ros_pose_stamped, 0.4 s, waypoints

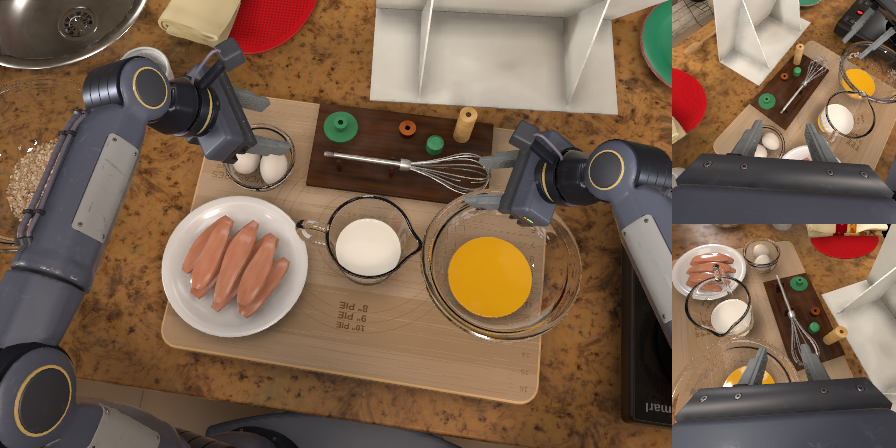R 495 -126 1081, 22 57 -79, 96 -24 10, 48. L 511 167 1139, 32 -52 -79, -85 -53 0, 60. Base. Camera 119 3 1914, 33 7 -94, 14 -99 -2
right_pose: {position: {x: 0.4952, y: -0.1257, z: 1.0807}, orientation: {x: -0.738, y: -0.594, z: -0.279, w: 0.158}}
right_gripper: {position: 0.0480}
left_pose: {position: {x: 0.5112, y: 0.1668, z: 1.1393}, orientation: {x: 0.828, y: -0.457, z: 0.284, w: 0.159}}
left_gripper: {position: 0.0603}
base: {forward: 0.0000, left: 0.0000, turn_left: 0.000}

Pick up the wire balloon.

right_pose: {position: {x: 0.5453, y: -0.0704, z: 1.0577}, orientation: {x: -0.690, y: -0.681, z: -0.186, w: 0.161}}
right_gripper: {position: 0.0406}
left_pose: {position: {x: 0.5112, y: 0.1674, z: 1.1392}, orientation: {x: 0.828, y: -0.457, z: 0.284, w: 0.159}}
